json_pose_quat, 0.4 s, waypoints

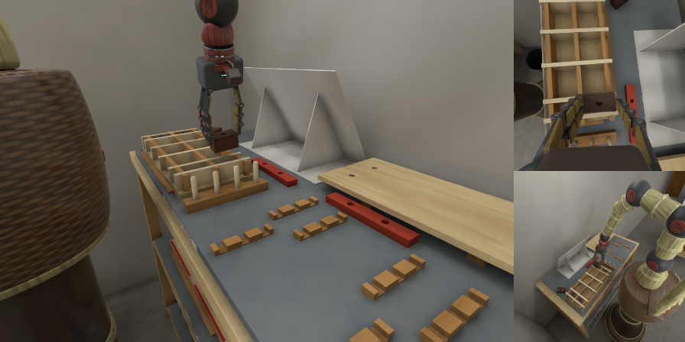R 456 -135 148, 15 25 -96, 96 -28 8, 66. Base. Camera 40 -690 321, 64 67 -38, 71 -70 -3
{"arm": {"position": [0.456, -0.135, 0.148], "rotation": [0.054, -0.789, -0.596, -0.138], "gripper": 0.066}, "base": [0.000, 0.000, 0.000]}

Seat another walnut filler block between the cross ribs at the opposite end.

{"arm": {"position": [0.446, -0.152, 0.136], "rotation": [0.059, -0.777, -0.613, -0.133], "gripper": 0.057}}
